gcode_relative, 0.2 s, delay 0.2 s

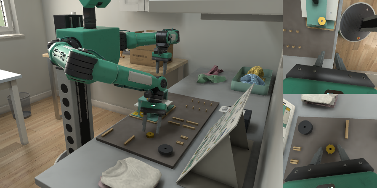R 591 -235 45, 13 -49 -86, -97 -25 0, 51. L 422 197 185, -1 0 -100, -100 8 1, 36. Base. Camera 998 -1008 546, -48 80 -36, 86 51 1

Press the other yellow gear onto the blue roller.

T1 G91 G1 X0.6 Y0.6 Z-5.2
